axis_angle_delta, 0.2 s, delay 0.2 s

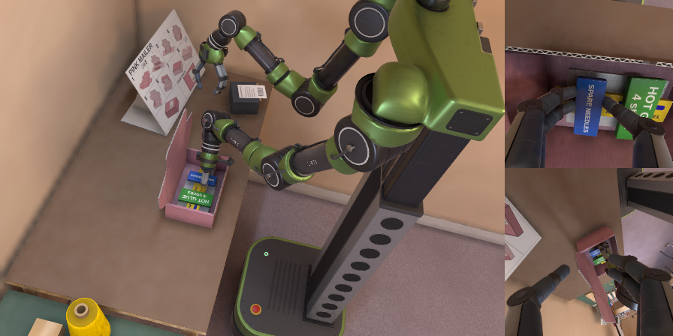R 517 -284 270, -10 46 -88, -92 30 26, 55, tips 0 -36 145, 12 36 146, -12 36 147. L 454 -65 52, 0 -2 -100, -1 100 -2, 34, tips 0 26 144, 12 -24 146, -12 -24 146. Base. Camera 303 877 1372, 0 -62 -79, -97 -19 14

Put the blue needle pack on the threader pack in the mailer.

right position: -0.1 0.1 0.0; gripper: 5.5; thumb: 0.0 0.0 0.0; index: 0.0 0.0 0.0; middle: 0.0 0.0 0.0
left position: -0.1 0.0 -0.8; rotation: -0.83 -0.44 -0.33 0.1; gripper: 1.9; thumb: 0.0 -2.5 -0.9; index: 0.0 1.9 -0.6; middle: 0.0 2.2 -0.8
base: 0.0 0.0 0.0
